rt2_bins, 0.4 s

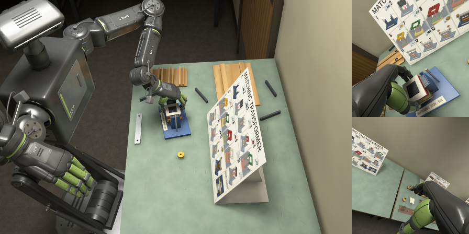R 286 -400 500, 0 0 -100, 100 0 0, 96, tips 15 -12 123, 21 106 124, 4 106 125, -13 107 122, -28 104 102. L 378 197 83, -1 2 -100, -93 -36 0, 57, tips 15 -11 125, 24 -83 125, 6 -82 125, -10 -41 60, -22 -40 54. Base. Camera 673 -770 1234, -18 62 -77, 98 21 -6

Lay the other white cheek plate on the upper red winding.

0 128 128 128 128 128 128 0 128 128 128 128 128 128 128 128 128 128 128 128 128 128 128 128 128 128 128 128 128 109 128 132 128 128 127 127 128 125 128 128 128 128 128 128 128 128 128 128
